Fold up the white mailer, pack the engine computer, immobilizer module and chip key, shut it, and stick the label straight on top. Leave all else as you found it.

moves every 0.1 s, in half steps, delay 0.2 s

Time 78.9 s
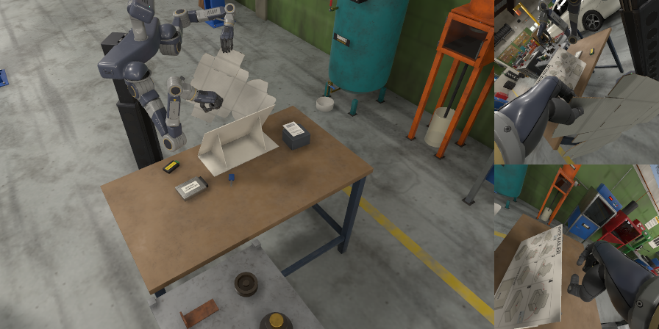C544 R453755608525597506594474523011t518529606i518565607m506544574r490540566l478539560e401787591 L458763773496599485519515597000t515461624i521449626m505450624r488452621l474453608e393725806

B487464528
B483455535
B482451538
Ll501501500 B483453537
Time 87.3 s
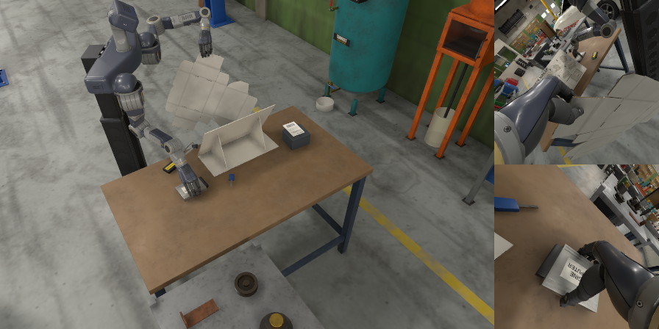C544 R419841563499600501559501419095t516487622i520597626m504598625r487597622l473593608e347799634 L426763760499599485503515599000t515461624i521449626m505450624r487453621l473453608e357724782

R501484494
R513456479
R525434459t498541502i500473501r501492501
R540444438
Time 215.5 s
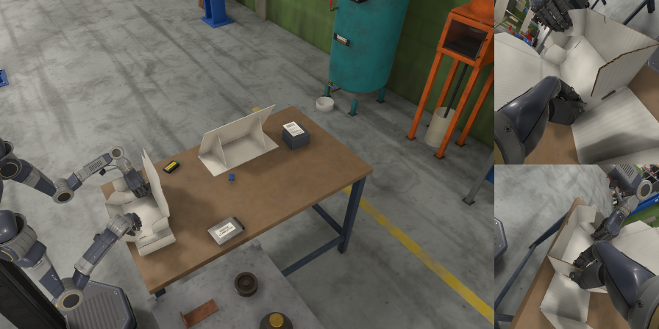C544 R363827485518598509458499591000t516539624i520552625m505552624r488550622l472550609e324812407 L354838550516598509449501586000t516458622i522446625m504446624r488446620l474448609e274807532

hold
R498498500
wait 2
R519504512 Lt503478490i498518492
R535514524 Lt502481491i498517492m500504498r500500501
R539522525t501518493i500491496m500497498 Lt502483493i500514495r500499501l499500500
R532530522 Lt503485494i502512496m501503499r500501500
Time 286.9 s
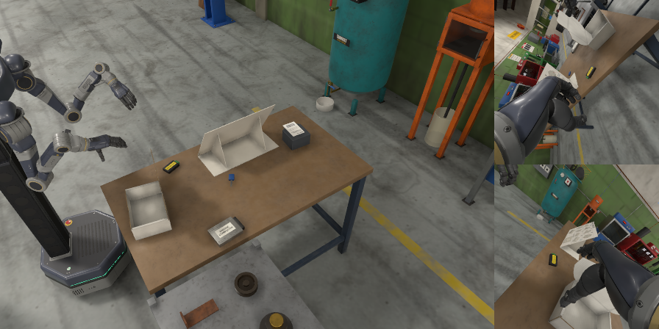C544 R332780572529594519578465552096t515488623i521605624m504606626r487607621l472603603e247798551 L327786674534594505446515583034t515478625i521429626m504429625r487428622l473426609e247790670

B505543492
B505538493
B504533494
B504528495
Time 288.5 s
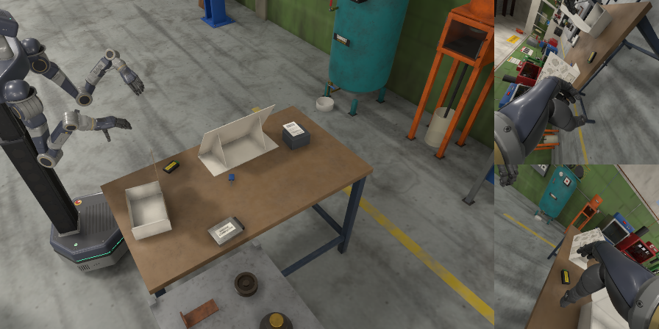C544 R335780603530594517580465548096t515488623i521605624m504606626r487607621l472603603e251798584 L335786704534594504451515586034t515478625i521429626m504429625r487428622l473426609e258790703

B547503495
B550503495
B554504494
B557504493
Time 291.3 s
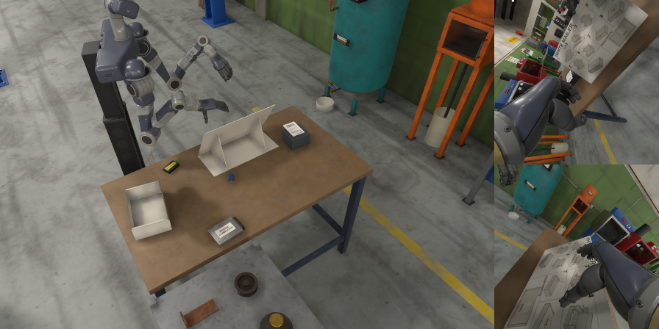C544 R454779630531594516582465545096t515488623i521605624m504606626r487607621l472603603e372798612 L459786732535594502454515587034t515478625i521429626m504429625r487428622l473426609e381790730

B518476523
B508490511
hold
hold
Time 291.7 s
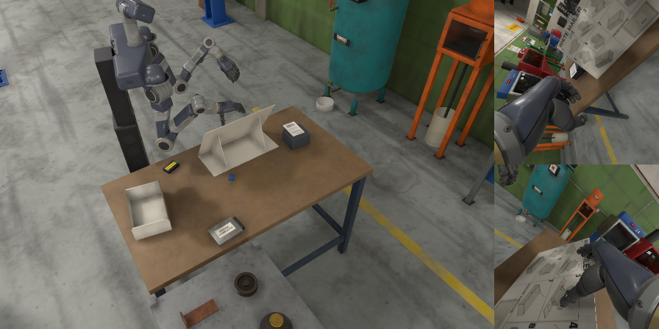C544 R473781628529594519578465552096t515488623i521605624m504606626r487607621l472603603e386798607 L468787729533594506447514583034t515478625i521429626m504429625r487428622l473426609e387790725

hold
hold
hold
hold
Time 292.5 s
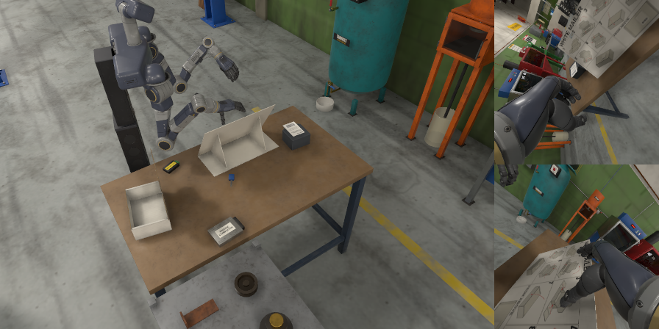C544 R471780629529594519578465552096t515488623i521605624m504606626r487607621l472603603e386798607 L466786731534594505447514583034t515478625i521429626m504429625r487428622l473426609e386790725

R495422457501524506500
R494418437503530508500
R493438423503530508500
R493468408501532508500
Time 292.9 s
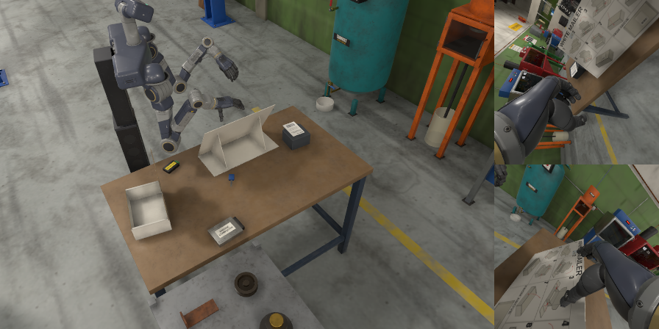C544 R470769624529594516584467542096t515488623i521605624m504606626r487607621l472603603e402797596 L466786731534594505447515583034t515478625i521429626m504429625r487428622l473426609e386790725

R492496400501532508500
R492516398501530508500
R492526398501528508500
R494530399501528508500
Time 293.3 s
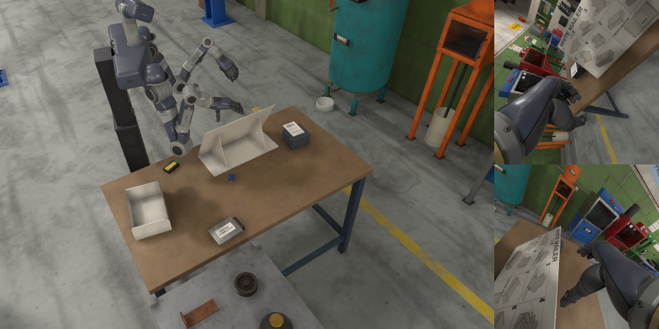C544 R469764603527596511594472520096t515488623i521605624m504606626r487607621l472603603e406795590 L466786731534594505447515583034t515478625i521429626m504429625r487428622l473426609e386790725

R494530399501528508500
R494528399499528508500
R494528399499528506500
R494528399499528506500
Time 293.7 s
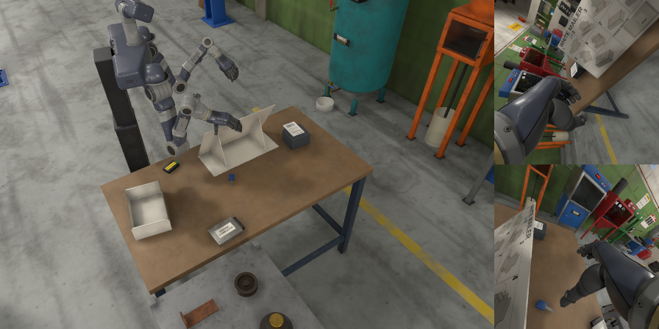C544 R467771581523597507597477500096t515488623i521605624m504606626r487607621l472603603e402796591 L466786731534594505447515583034t515478625i521429626m504429625r487428622l473426609e386790725

R492528398501528508500e496496481
R494526399501528508500
R494526399499528506500
R494528399499528506500
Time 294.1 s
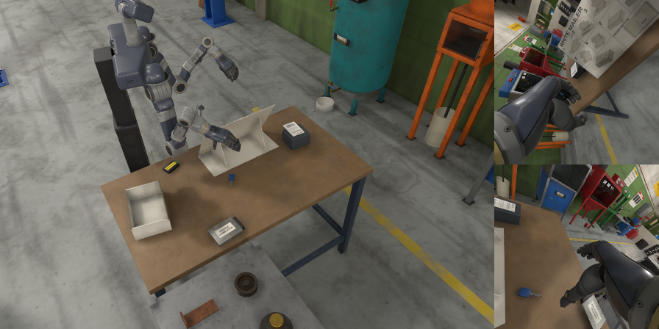C544 R466777558518598504596483479096t515488623i521605624m504606626r487607621l472603603e402795587 L466786731534594505447515583034t515478625i521429626m504429625r487428622l473426609e386790725

R494528399499528506500
R494528401499528506500
R494526401499528506500
R494528399501528506500
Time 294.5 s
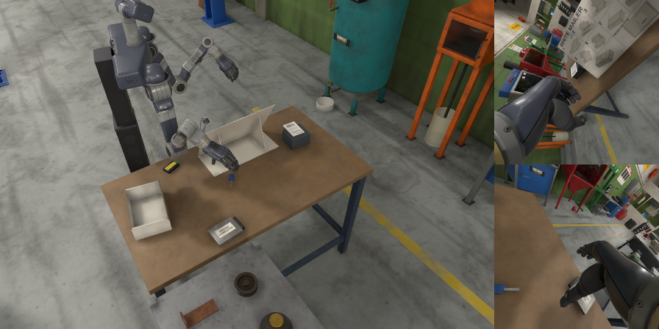C544 R465784536514599501591488459096t515488623i521605624m504606626r487607621l472603603e404794583 L466786731534594505447515583034t515478625i521429626m504429625r487428622l473426609e386790725

R496532401501528508500
R497542407499530508500
R500556415499530506500e502494484
R502572432499530506500
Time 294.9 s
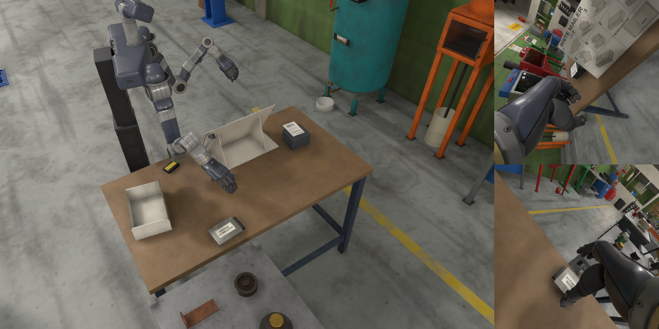C544 R464791514508600501581494441096t515488623i521605624m504606626r487607621l472603603e406790576 L466786731534594505447514583034t515478625i521429626m504429625r487428622l473426609e386790725

R505584446499530508500
R507592457499528506500
R506590465499526506500
R504558482498516504500
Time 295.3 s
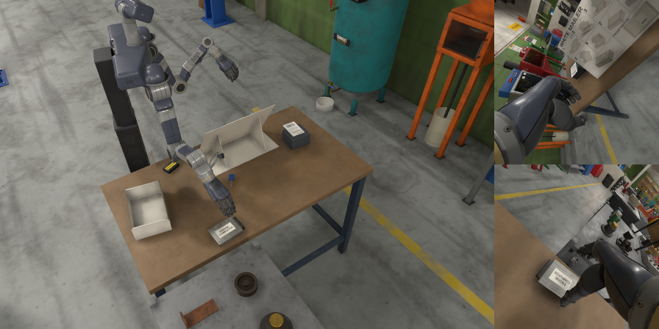C544 R464808499502600501566499425096t515488623i521605624m504606626r487607621l472603603e407790576 L466786731534594505447514583034t515478625i521429626m504429625r487428622l473426609e386790725

R500518496498506500500
hold
hold
hold
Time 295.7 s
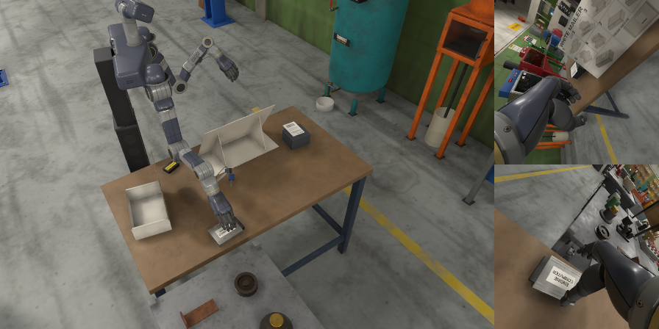C544 R465818495500600500558500419096t515488623i521605624m504606626r487607621l472603603e407791577 L466786731534594505447514583034t515478625i521429626m504429625r487428622l473426609e386790725

R500498502
R502498502
R500496502
hold
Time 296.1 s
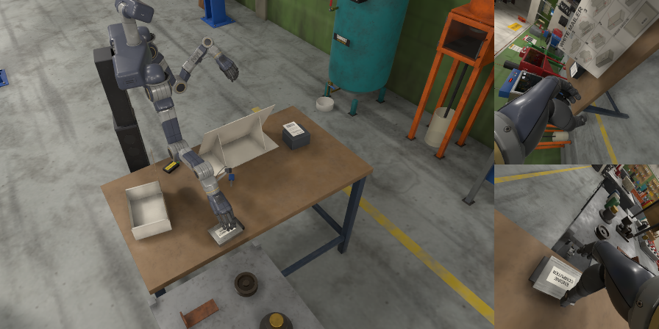C544 R465818496500600500558500419096t515488623i521605624m504606626r487607621l472603603e407791577 L466786731534594505447514583034t515478625i521429626m504429625r487428622l473426609e386790725

hold
hold
Rt500499500i500502500
Rt500494497i500509496m500505497r500502499
Rt500485492i500512492m500513492r500509496l499506496
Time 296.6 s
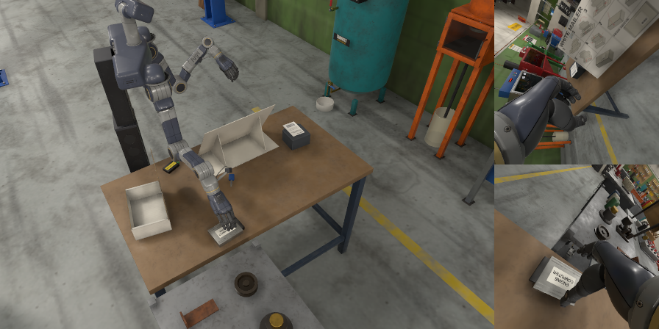C544 R465818496500600500558500419096t515488623i521606624m504606626r487607621l472603603e407791577 L466786731534594505447514583034t515478625i521429626m504429625r487428622l473426609e386790725

Rt501481488i500519487m500518488r500517490l498513490
Rt500483486i500517486m500517487r500517487l498516487
Rt499491492m500511491r501510491l498516485
Rt499496495i500505495m500506494r500507493
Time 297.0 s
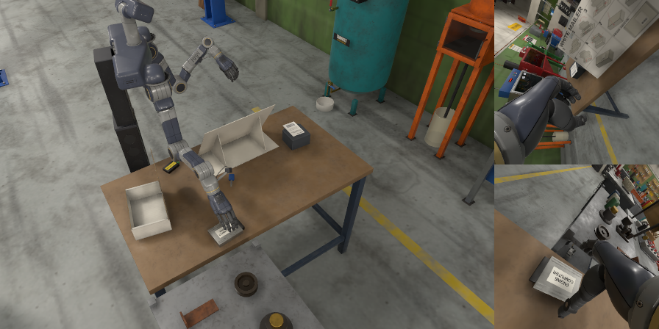C544 R465818496500600500558500419096t516468611i521625612m504624614r487623612l471614596e407791577 L466786731534594505447514583034t515478625i521429626m504429625r487428622l473426609e386790725

Rt500499498r500505496l499506493
Rm500501499
R498522502t500507507i500491508m500491508r500491508l501495505
R496564503500498500500t500510509i500494505m500495505r500495505l501496505
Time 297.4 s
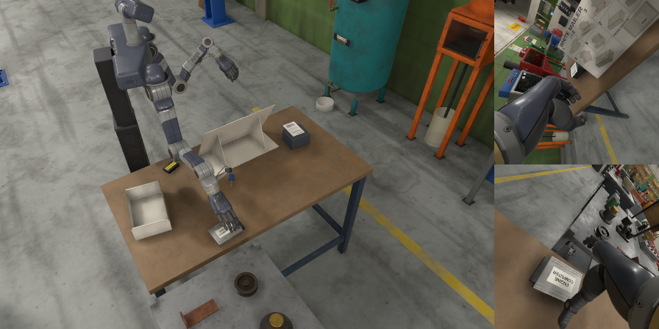C544 R465818496500600500558500419096t515464606i521630607m504630608r487630605l469625584e407791577 L466786731534594505447514583034t515478625i521429626m504429625r487428622l473426609e386790725

R493586505t500507505i500496502m500498500r500496504l501496504
R493578505t500498499i500496503m500497503r500496503l500499501
R496560503t500499500i500497503m500496504r500495504l501497503
R498546502t500501501i500497503
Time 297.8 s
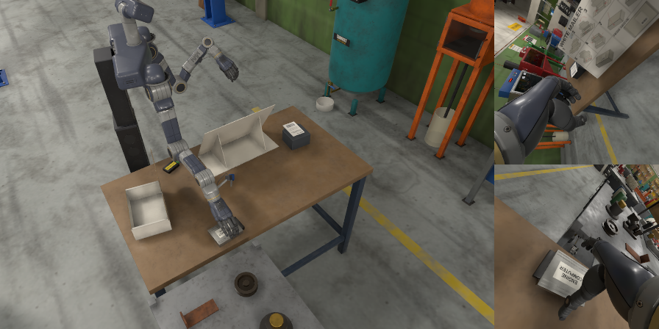C544 R465833496500600500559500419096t515471613i521623612m504625612r488623612l471620589e406792580 L466786731534594505447514583034t515478625i521429626m504429625r487428622l473426609e386790725

R498528500t500503502i500497503m500496503r500498501
Rt500503502l501497503
R498500502t500504502i500498501
Rt500511505i500492503m500495501
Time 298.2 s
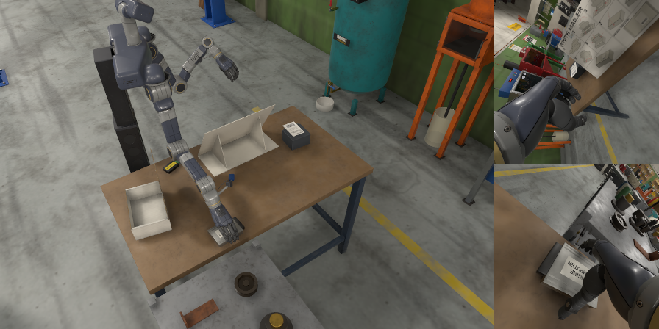C544 R465840496500600500559500419096t515473615i521619617m504619618r488619614l472617592e405793581 L466786731534594505447514583034t515478625i521429626m504429625r487428622l473426609e386790725

Rt500501500i500494503m500496502r500496502l500497503
Rt500506504i500490507m500489507r500488507l500490508
Rt500507504i500492505m500490506r500488507l500489508
Rt500508505i500489505m500489504r500489504l500491506
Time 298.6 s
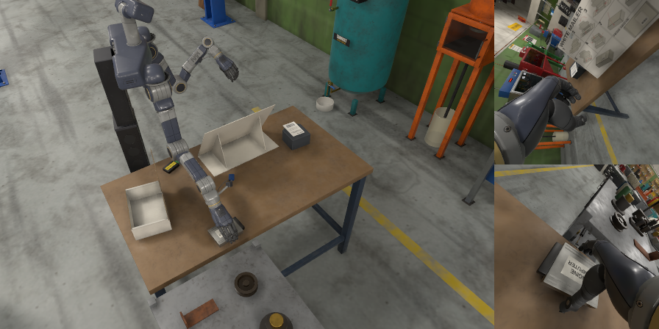C544 R465840496500600500559500419096t515479618i521611621m504613621r488614617l472611597e405793581 L466786731534594505447514583034t515478625i521429626m504429625r487428622l473426609e386790725

Rt500506503i500489502m500488501r500489501l500490506
Rt500509503i500502500m500494501r500489500
Rt500505501m500499500r500494500
Rt500518504i500489502m500496500r500497501
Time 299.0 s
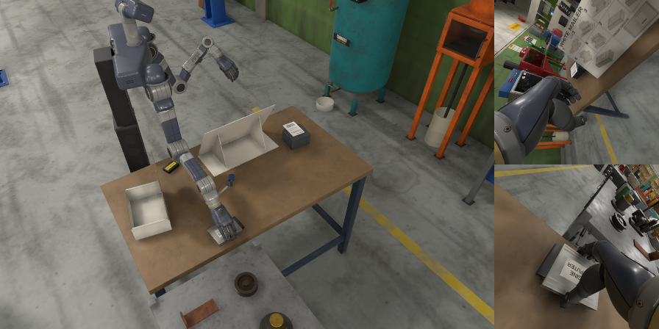C544 R465840496500600500559500419096t515486622i521602625m504600625r488600621l472598606e405793581 L466786731534594505447514583034t515478625i521429626m504429625r487428622l473426609e386790725

Rt501534504i499476504m500490500r500494501
Rt501547502i499473503m500486500r500492501
Rt501548502i499476502
Rm500489500
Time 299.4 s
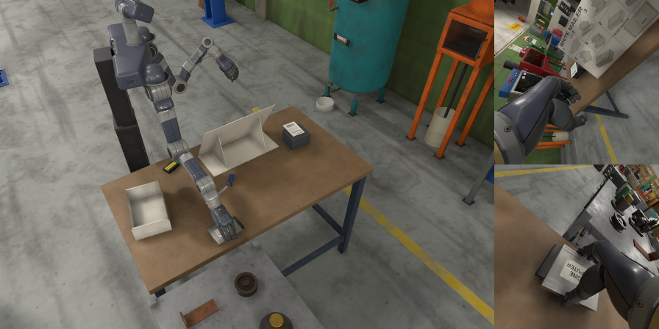C544 R465840496500600500559500419096t515488623i521601626m504599625r487599621l472597606e405793581 L466786731534594505447514583034t515478625i521429626m504429625r487428622l473426609e386790725

Ri500479502
Rm500488501r501492501
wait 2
R498492500
R498484500
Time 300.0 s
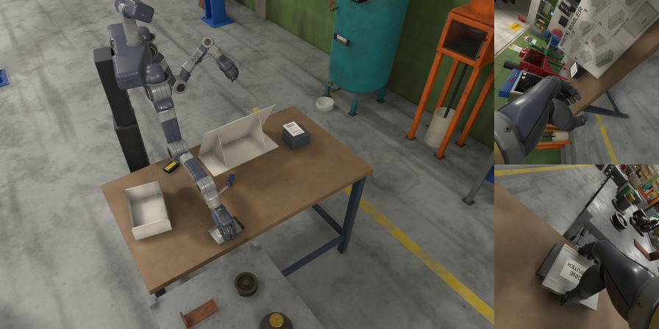C544 R465840496499600501559501419096t515489623i521600625m504600625r488600621l472597606e405793581 L466786731534594505447514583034t515478625i521429626m504429625r487428622l473426609e386790725

R498466500
R498448500
R498426500
R498408502e502492482
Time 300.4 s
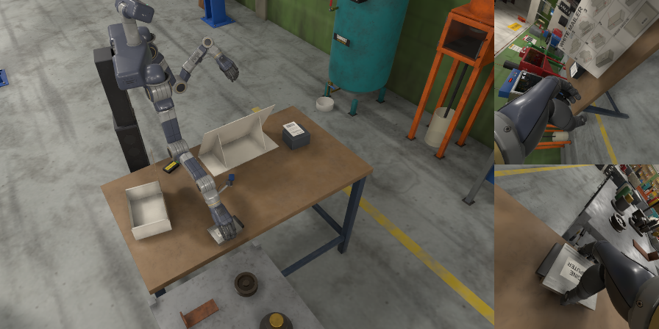C544 R465836496500600501559501419096t516489623i521600625m504600625r488600621l472597606e406793581 L466786730534594506447514583034t515478625i521429626m504429625r487428622l473426609e387790725

R498402502
R498410500
R498444500
R498478502t499546501m500486500
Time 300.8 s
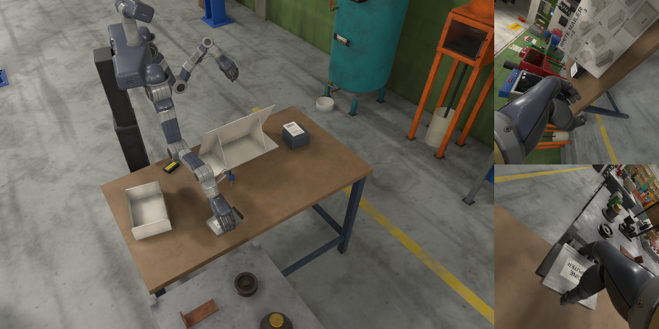C544 R465818496500600500559500419096t516489623i521600625m504600625r488600621l472597606e407791577 L466786731534594505447514583034t515478625i521429626m504429625r487428622l473426609e386790725

hold
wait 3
R496496500
hold
hold
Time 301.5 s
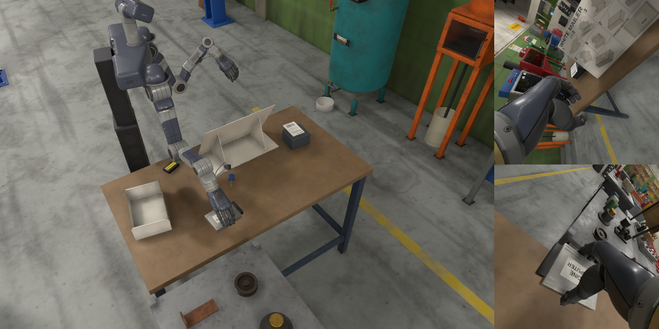C544 R465814496500600500559500419096t515489623i521600625m504600625r488600621l472597606e407790576 L466786731534594505447514583034t515478625i521429626m504429625r487428622l473426609e386790725

R496494502
hold
Rt498545502i500479503
R498492502 L498496502
R498482502e500484498 L498484502e502484500
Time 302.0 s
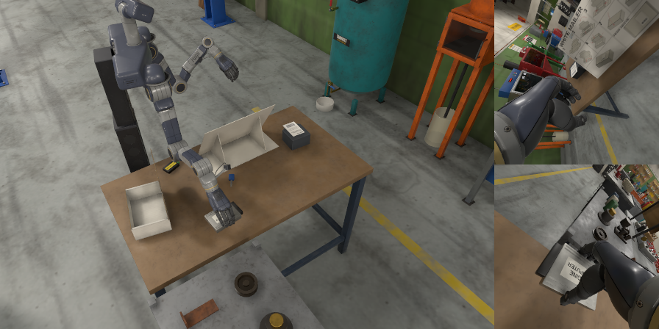C544 R464814496500600500559500419096t515489623i521600625m504600625r488600621l472597606e407790576 L466786731534594505447514583034t515478625i521429626m504429625r487428622l473426609e386790725

R498466502e500468500 L498470502e500468500
R496452502e500458498 L496456502e500458500
R496444502e502456496 L496448502e506456503
R498444502e502456496 L496448502e506456503
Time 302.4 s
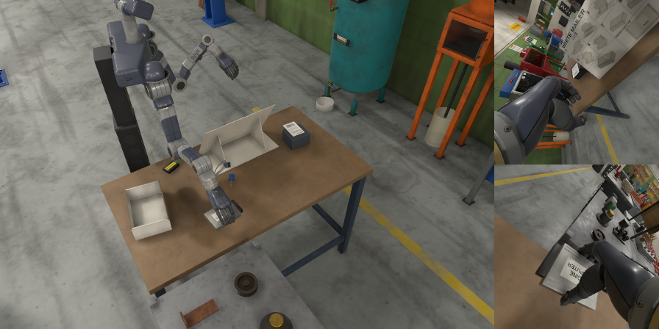C544 R464808496500600500559500419096t515489623i521600626m504600625r488600621l472597606e407785576 L466780731534594505447514583034t515478625i521429626m504429625r487428622l473426609e387784725

R500452502e502458498 L498456502e502458500
R498456502e502458498 L498460502e500458500
R496454502e502458498 L498458502e500458500
R496454502e500458498 L496458502e500458500
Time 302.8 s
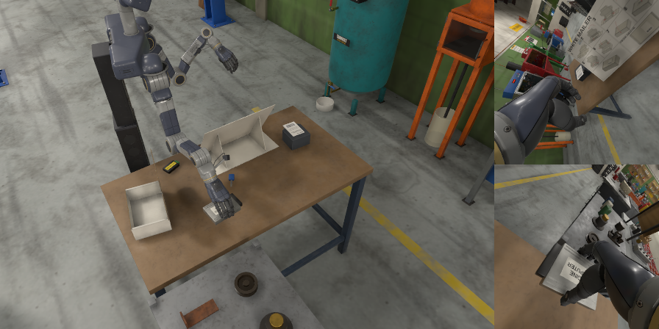C544 R464797496500600500559500419096t515489623i521600626m504600625r488600621l472597606e407775576 L466770731534594505447514583034t515478625i521429626m504429625r487428622l473426609e387775726

R498456502e500458498 L496460502e500460500
R498456502e502460500 L496462502e500460500
R498462502e500460502 L498468502e496462498
R498476502i500480503r500491502e498470502 L498480504e494472497
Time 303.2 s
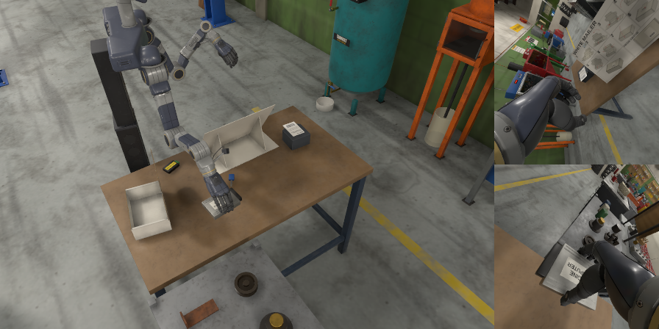C544 R464789496500600500559500419096t515489623i521600626m504600625r488600621l472597606e407766576 L466761730534594505447514583034t515478625i521429626m504429625r487428622l473426609e387766725

hold
L496500502
hold
Rr500492501
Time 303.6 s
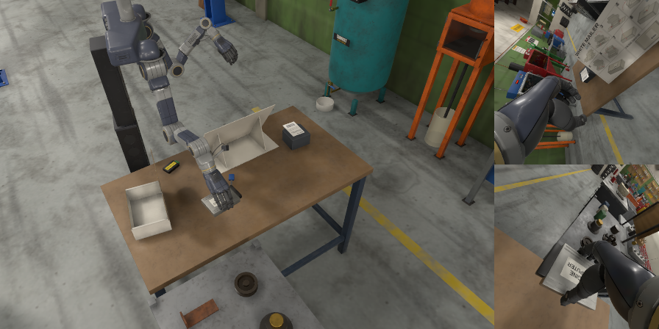C544 R464786496500600500559500419096t515489623i521601626m504600625r487600622l472597606e407763576 L466759731534594505447514583034t515478625i521429626m504429625r487428622l473426609e386762725

hold
R505476505500492500500
R521442511500478500500
R535418512498468500500
R538412515498464500500
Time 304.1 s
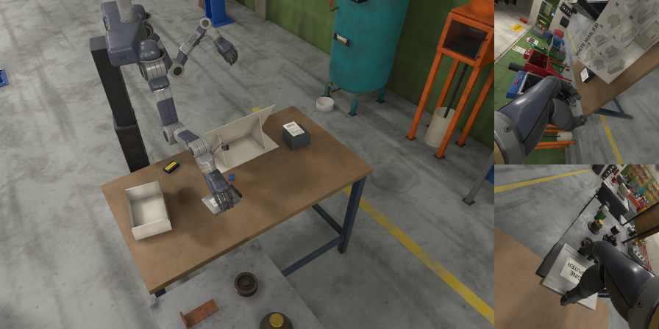C544 R466783497500600501562500422096t515489623i521601625m504600625r487600622l472597606e408761574 L466759730534594505447514583034t515478625i521429626m504429625r487428622l473426609e386762725

R538414515500464500500
R537414515500464500500
R537414515500464500500
R537412515500464500500
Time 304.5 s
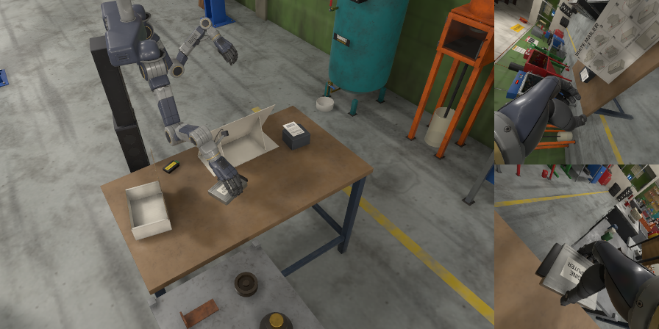C544 R475766499500600500581500441096t515489623i521601626m504600625r487600622l472597606e414754564 L466759731534594505447514583034t515478625i521429626m504429625r487428622l473426609e386762725

R537412515500466500500
R537414515500466500500
R527432511500472498500
R511464507
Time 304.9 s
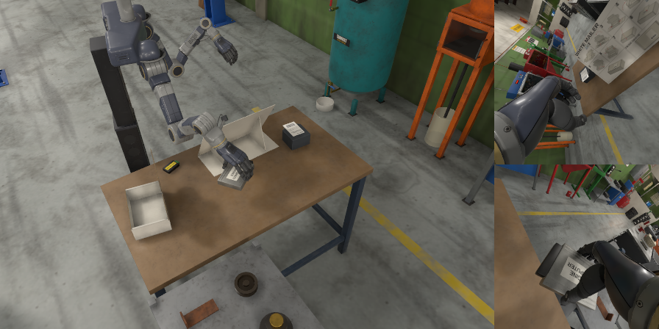C544 R484748502499600499594500465096t515489623i521601626m504600625r487600622l472597606e422742555 L466759730534594505447514583034t515478625i521429626m504429625r487428622l473426609e386762725

R498490504500498500500
R496494502
hold
hold
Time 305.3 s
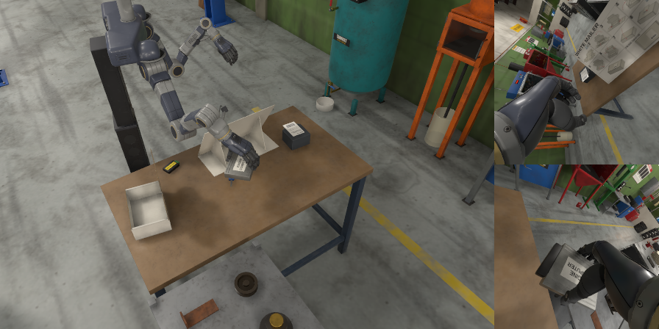C544 R487742503499600500597500474096t515489623i521601626m504600625r487600622l472597606e423739553 L466759731534594505447514583034t515478625i521429626m504429625r487428622l473426609e386762725

B498504496
B491514484
B483527469
B477537458
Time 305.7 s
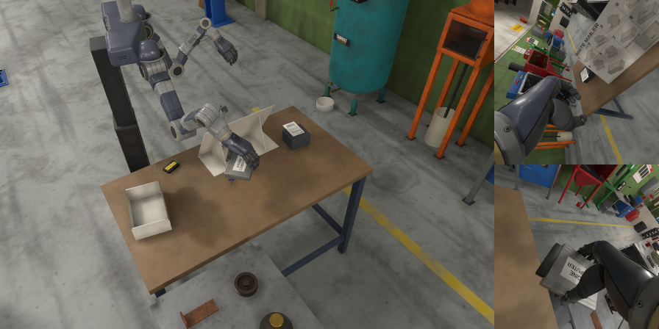C544 R485742502499600500596501473096t515489623i521601625m504600625r487600622l472597606e419739553 L466759730534594505447514584034t515478625i521429626m504429625r487428622l473426609e386762726

B475541455
B478537460
B484525472
R517506496 B492511487
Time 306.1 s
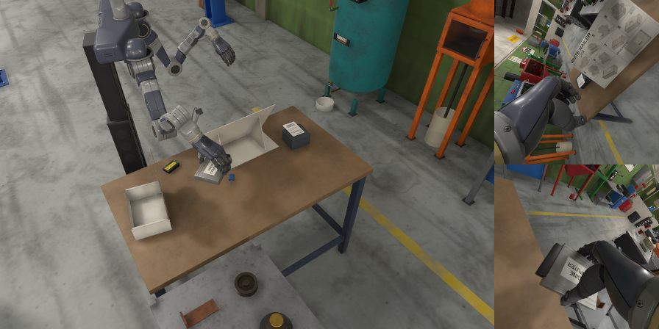C544 R450741500500600499592500461096t515489623i521601625m504600625r487600622l472596606e392739559 L460758729535594501458515590034t515478625i521429626m504429625r487428622l473426609e380762735

B493502488
Rt498544502i500481503m500486501r501492501 B484500474
B470502456
B460504445
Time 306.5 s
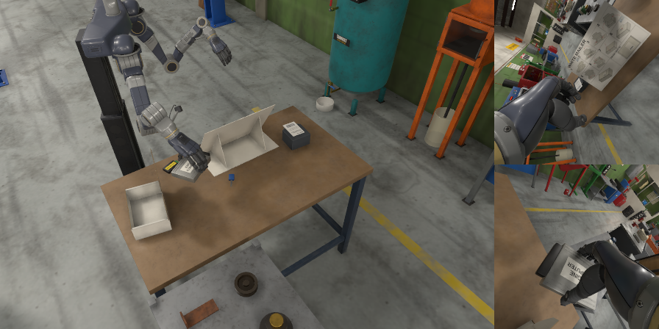C544 R438742499499600499590501456096t515489623i521601625m504600625r487600622l472596606e381738558 L460760726534594499463515592034t515478625i521429626m504429625r487428622l473426609e379762734

B456505440
B458506442
B465505451
B477503467
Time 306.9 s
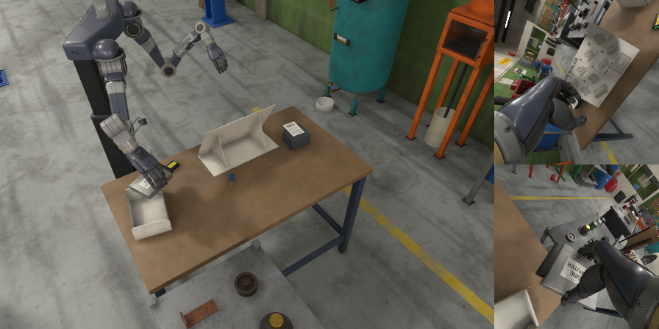C544 R387741483500600500581500441096t514490623i521601625m504600626r488600622l472596606e343739552 L448758703534594493479514597034t515478625i521429626m504429625r487428622l473426609e372763726

B491501485
hold
hold
hold
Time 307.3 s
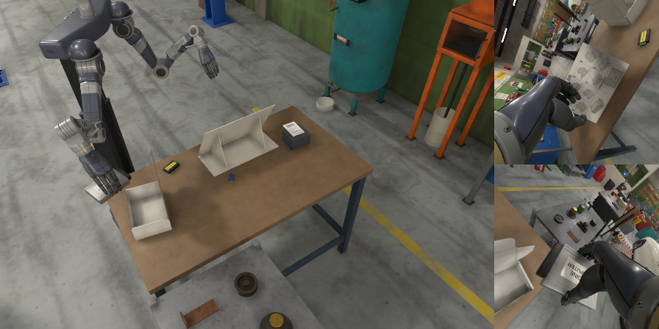C544 R365741480500600500576500435096t514490623i521601625m504600626r488600622l472596606e330739552 L444759694533594491487514598034t515478625i521429626m504429625r487428622l473426609e370762723

hold
hold
hold
hold
